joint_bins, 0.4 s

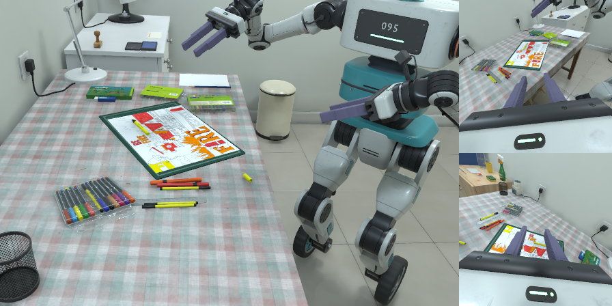R joints -6 62 30 133 -135 74 28, 499 -449 1022, 87 -16 -47, -13 -99 9, 48. L joints 48 29 -28 96 -85 81 -41, 499 29 971, 5 -87 -49, -100 -6 0, 46. Torso joints 286. Camera 1399 425 1379, -69 -54 -49, -64 76 6

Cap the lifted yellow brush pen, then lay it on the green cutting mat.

183 140 43 110 85 150 207 56 131 112 113 103 114 118 114 92 128
